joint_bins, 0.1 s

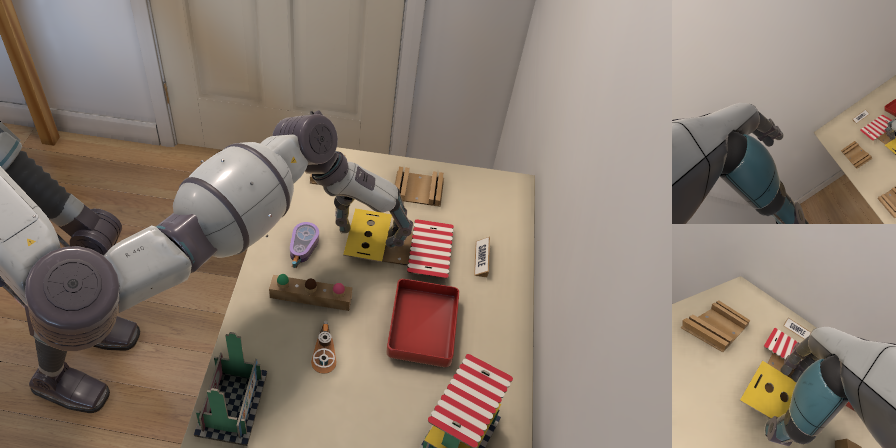R joints 94 30 -80 99 36 -75 67, 794 -1 839, 0 0 -100, 100 6 0, 69, tips 22 13 153, 30 102 155, 6 102 155. L joints 101 53 -32 109 64 -108 37, 706 332 1264, 0 0 -100, -100 0 0, 119, tips 22 14 152, 30 -130 154, 6 -130 154. Torso joints 431. Base. Camera 940 -887 1885, -15 64 -76, 97 25 2

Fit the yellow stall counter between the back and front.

133 130 131 132 133 123 127 116 128 128 128 128 128 128 128 128 128 128 128 128 128 128 128 128 255 128 128 128 128 128 128 128 128 128 128 128 128 128
